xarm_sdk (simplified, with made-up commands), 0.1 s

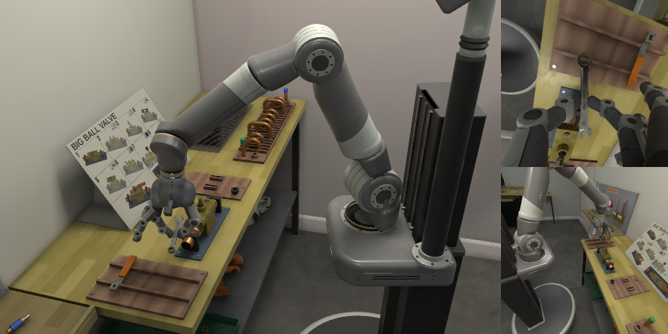R 578 31 119, 9 -2 -100, 100 -3 9, 7, tips 0 -17 175, 30 96 176, 0 13 177, -30 97 176. Base. Camera 306 1044 932, 5 -85 -52, -100 -3 -4
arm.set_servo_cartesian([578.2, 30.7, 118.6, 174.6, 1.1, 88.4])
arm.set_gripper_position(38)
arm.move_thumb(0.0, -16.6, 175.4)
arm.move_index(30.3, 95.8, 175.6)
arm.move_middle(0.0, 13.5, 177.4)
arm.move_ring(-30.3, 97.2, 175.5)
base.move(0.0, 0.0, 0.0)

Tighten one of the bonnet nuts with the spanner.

arm.set_servo_cartesian([534.3, 18.3, 115.9, 175.2, 1.3, 93.3])
arm.set_gripper_position(0)
arm.move_thumb(0.0, -6.1, 171.3)
arm.move_index(30.3, 94.6, 176.3)
arm.move_middle(0.0, -1.5, 171.5)
arm.move_ring(-30.3, 95.3, 176.0)
